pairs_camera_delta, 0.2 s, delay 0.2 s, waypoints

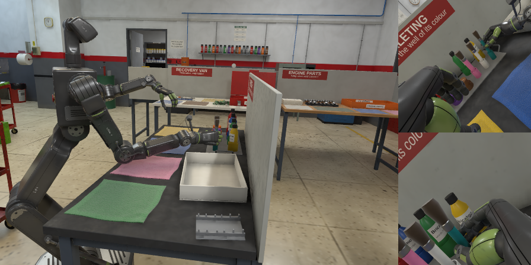R 94 11 1465, 37 0 93, 93 -2 -37, 9, tips 14 34 124, 21 59 126, 4 58 125, -12 53 121, -28 54 110. L -189 -164 1698, 24 97 10, -84 16 52, 48, tips 15 -15 125, 21 -79 125, 4 -78 125, -12 -79 121, -28 -81 109. Base. Camera 481, 4 -97 -25

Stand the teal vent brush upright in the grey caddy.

R: position x=+0 y=+0 z=+0 rotation rx=+0.0 ry=+0.0 rz=-0.1 grip=-9 thumb thumb_x=+0 thumb_y=+8 thumb_z=-2 index index_x=+0 index_y=-5 index_z=-1 middle middle_x=+1 middle_y=-2 middle_z=-1 ring ring_x=+1 ring_y=-2 ring_z=-1 little little_x=+0 little_y=+0 little_z=+0 | L: rotation rx=+0.1 ry=-0.3 rz=-0.4 grip=-1 thumb thumb_x=+0 thumb_y=+0 thumb_z=+0 index index_x=+0 index_y=-1 index_z=+0 middle middle_x=+0 middle_y=+0 middle_z=+0 ring ring_x=+0 ring_y=-1 ring_z=+1 little little_x=+0 little_y=+0 little_z=+0 | base forward=+0 left=+0 turn_left=+0.1
